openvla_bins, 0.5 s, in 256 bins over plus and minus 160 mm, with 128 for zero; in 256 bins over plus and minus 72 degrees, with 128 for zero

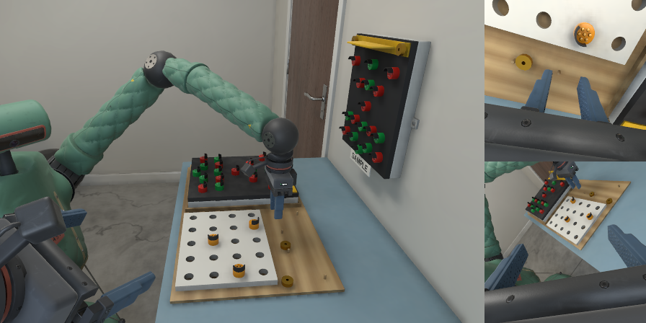R -157 102 381, 34 2 94, 78 55 -29, 110. L 91 128 878, 0 91 41, -14 -41 90, 36. Base. Camera 561, 1 -91 -41

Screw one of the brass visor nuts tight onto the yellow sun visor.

128 128 128 128 128 128 255 133 133 112 128 97 114 83 128 128 128
